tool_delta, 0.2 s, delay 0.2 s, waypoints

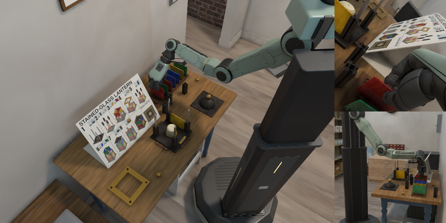R -53 1190 1106, -14 99 5, -60 -5 -80, 0, tips 20 49 148, 31 66 150, 8 66 149, -13 50 69. Base. Camera 1285, 0 79 61, 100 -1 0

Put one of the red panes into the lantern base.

R502507474502499511500t502517494i498492496m500492496r500502499 B500500500
